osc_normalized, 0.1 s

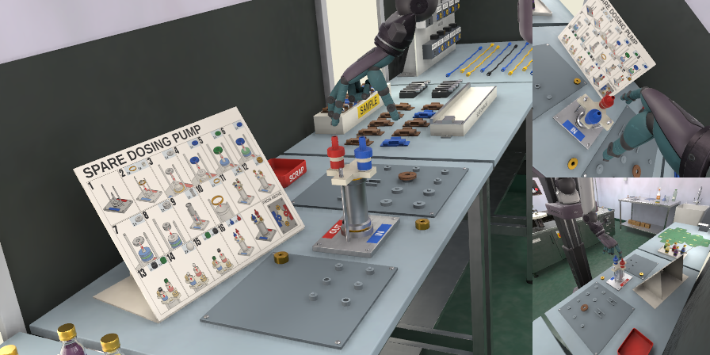R 465 -36 1043, -1 -1 -100, 98 22 -1, 96, tips 15 -12 123, 24 106 124, 6 106 125, -10 40 66, -21 40 59. Base. Camera -13 1119 1369, 50 -80 -32, -86 -49 -13

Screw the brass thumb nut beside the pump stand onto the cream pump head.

[-0.080, -0.077, -0.060, 0.003, -0.006, 0.127, -1.00, 0.000, 0.000, 0.000, 0.000, 0.000, 0.000, 0.000, 0.000, 0.000, 0.000, 0.000, 0.000, 0.000, 0.000, 0.000, 0.000, 0.000, 0.000]
